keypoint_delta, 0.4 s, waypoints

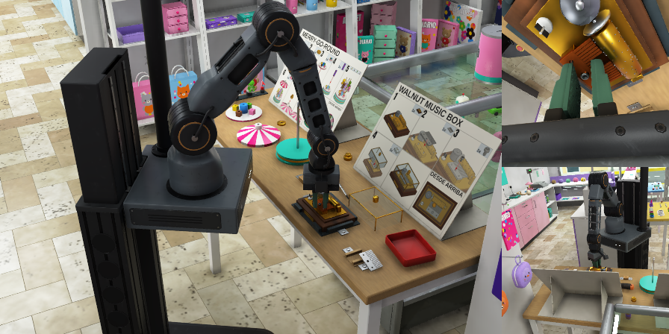R 162 967 1423, -1 100 0, 100 1 -8, 16. Base. Camera 1027, -1 51 86, 100 3 0

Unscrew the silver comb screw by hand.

R501500500515499528481499473 B500500500
